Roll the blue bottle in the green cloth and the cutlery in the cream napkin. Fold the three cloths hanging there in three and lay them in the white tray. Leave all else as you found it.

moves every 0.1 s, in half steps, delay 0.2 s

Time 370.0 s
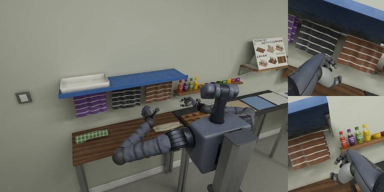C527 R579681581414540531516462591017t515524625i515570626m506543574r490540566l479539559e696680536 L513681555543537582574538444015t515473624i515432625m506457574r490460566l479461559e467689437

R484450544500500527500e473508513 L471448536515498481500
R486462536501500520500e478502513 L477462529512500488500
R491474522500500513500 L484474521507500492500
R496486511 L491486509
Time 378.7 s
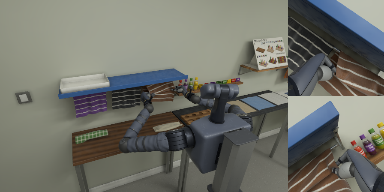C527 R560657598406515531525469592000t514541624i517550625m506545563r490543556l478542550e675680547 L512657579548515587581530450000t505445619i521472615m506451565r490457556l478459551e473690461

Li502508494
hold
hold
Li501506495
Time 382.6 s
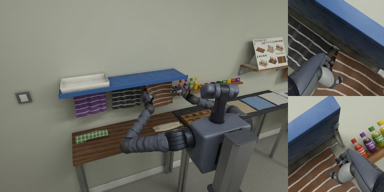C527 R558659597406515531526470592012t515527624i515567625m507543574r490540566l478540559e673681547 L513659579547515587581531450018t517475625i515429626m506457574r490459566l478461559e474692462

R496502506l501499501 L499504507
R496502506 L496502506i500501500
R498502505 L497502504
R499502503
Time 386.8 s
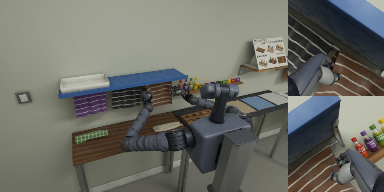C527 R557660599406515531526470592016t515525624i515569625m507543574r490540566l479539560e671682547 L511659584548515587581530450000t515464624i516442625m506457574r490460566l478461560e475691464

L500500500t499499501i500502501m500500501r500500501l500500501
Lt500496500i501505500
L500500500t500495500
Lt500494500i501506499
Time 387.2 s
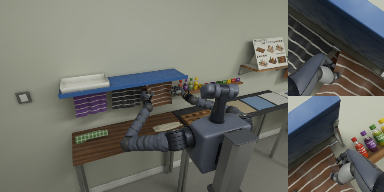C527 R557660599406515531526470592016t515525624i515569625m507543574r490540566l479539560e671682547 L510658584548515587581530450000t515461625i516446626m506456575r490460566l479461560e475691464

Lt500492499i501507498
Lt500493499i500504499
Lt500492497i501508497m500500499r500500499l500500499
Lt501487495i502513495m500500497r500500497l500500497
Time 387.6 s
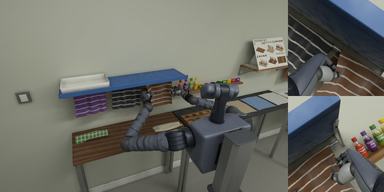C527 R557660599406515531526470592016t515525624i515569625m507543574r490540566l479539560e671682547 L510659584548515587581530450000t515461626i517446626m506456574r490460566l479461560e475691464

Ll501500497
Lm500500497r500500497
R499500503 Lm500500497r500500497l501499498
R497500508 Lm500500497r500500497l500500498
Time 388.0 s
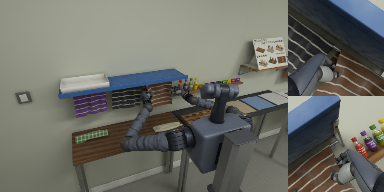C527 R557660599406515531526470592016t515525624i515569625m507543574r490540566l479539560e671682547 L510659584548515587581530450000t515459625i517446626m506456572r490460564l479461557e475691464

R495500512e496490504 Lm500500497r500500497l500500498
R492500515e496492504 Lm500500497r500500497l500500498
R493502517 Lm500500497l500499498
R493506517 Lm500500497r500499497l500499498
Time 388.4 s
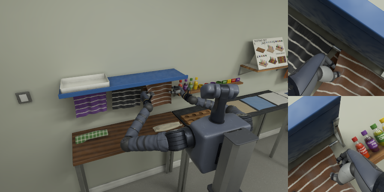C527 R556660601406515531526470592016t515525624i515569625m507543574r490540566l479539560e671682547 L510658584548515587581530450000t515459625i517446626m506456568r490460560l479460555e475691464

R493510512 Lm500500497l500499498
R492514506
R495518503 Lm500499498r499499499l500499499
R496518500 Ll500499499
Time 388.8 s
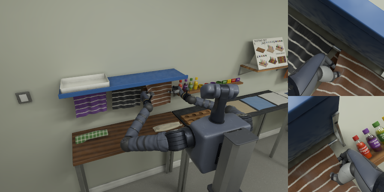C527 R554662604406515531526470592016t515525624i515569625m507543574r490540566l479539560e668682548 L510659584548515587581530450000t515459625i517446626m506456564r491459557l479459552e475691465

R494516496 Lr499499499
R493516495 Lr500498499
R495512494
R497506495
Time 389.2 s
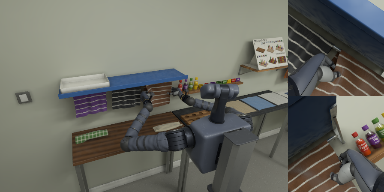C527 R553666604406515531526470592016t515525624i515569625m507543574r490540566l479539560e667685547 L510659584548515587581530450000t515459625i517446626m506455563r490458556l478458551e475691465

R500504496
hold
R500500500
hold
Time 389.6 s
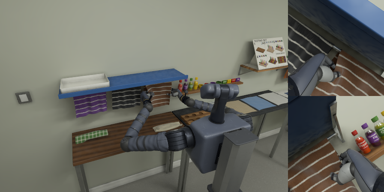C527 R553667603406515531526470592016t515525624i515569625m507543574r490540566l479539560e667687547 L510659584548515587581530450000t515459625i517446626m506455563r490457556l478458551e475691465

hold
hold
hold
hold
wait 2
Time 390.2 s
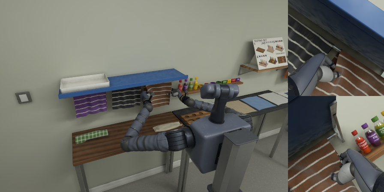C527 R553667603406515531526470592016t515525624i515569625m507543574r490540566l479539560e666687547 L510659584548515587581530450000t515459625i517446626m506455563r490457556l478458551e475691465

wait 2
R501498502
R502498508500502500500
R500498513501506502500
R501498515499508503500e490498503
R500504513499508503500
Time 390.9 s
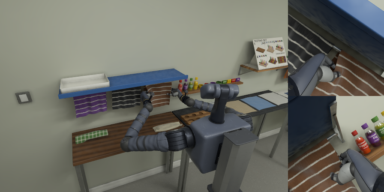C527 R553667604406515532526470592016t515525624i515569625m507543574r490540566l479539560e666686547 L510659584548515587581530450000t515459625i517446626m506455563r490457556l478458551e475691465

R498508510
R499514507
R502516504
R502518499
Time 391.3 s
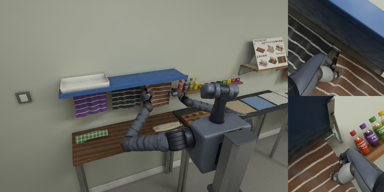C527 R553668607408513536531470590017t515525624i515569625m507543574r490540566l479539560e664687547 L510659584548515587581530450000t515459625i517446626m506455563r490457556l478458551e475691464

R501516497500496500500
R500510491501494497500
R502506486501492497500
R502502486501494497500
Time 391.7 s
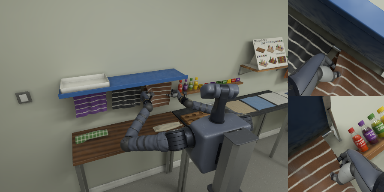C527 R553672607407513535530470591017t515525624i515569625m507543574r490540566l479539560e664689546 L510659584548515587581530450000t515459625i517446626m506455563r490457556l478458551e475691464

R500500491501496497500
R500498496
hold
hold
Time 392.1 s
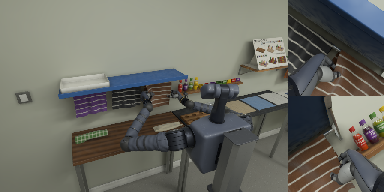C527 R553672604406515531526469592017t515525624i515569625m507543574r490540566l479539560e667689545 L511658584548515587581530450000t515459625i517446626m506455563r490457556l478458551e475691464

hold
R500500500t500502500i500497500
R499500503499500503500t500504500m500500499r500500499l500500499
R497498504t500503500i500498500m500501500r500499500
Ri500499500r500499500
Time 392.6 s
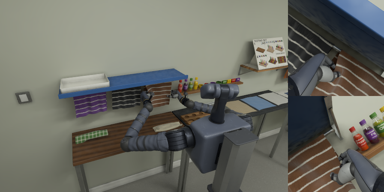C527 R553672604406515531525469592015t515525624i515568625m507543574r490540566l479539560e667689545 L510659584548515587581530450000t515459625i517446626m506455563r490457556l478458551e475691464

Rt500505499i500494499m500500499r500500499l500501499
R501498502t500504500i500496500m499500500r500501500l500500501
R500496504i500497500l500500501
R500496504t500502501i500498501m500500501r500500501
